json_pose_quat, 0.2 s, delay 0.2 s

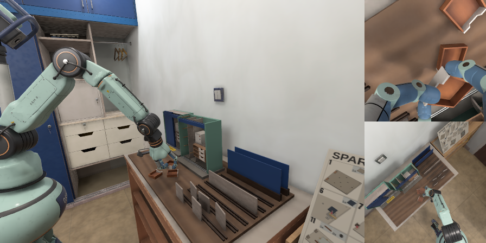R 539 -162 97, 29 18 -94, 80 49 34, 38, tips 0 10 130, 32 17 148, -31 17 148. Base. Camera 258 -852 476, 48 85 -21, 86 -51 -8
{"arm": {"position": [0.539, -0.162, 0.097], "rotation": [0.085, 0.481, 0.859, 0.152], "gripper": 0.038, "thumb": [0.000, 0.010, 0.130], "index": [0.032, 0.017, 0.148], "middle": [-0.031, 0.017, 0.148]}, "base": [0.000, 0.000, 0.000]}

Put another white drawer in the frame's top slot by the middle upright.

{"arm": {"position": [0.593, -0.138, 0.127], "rotation": [0.116, 0.658, 0.732, 0.131], "gripper": 0.023, "index": [0.015, 0.015, 0.144], "middle": [-0.013, 0.015, 0.143]}}
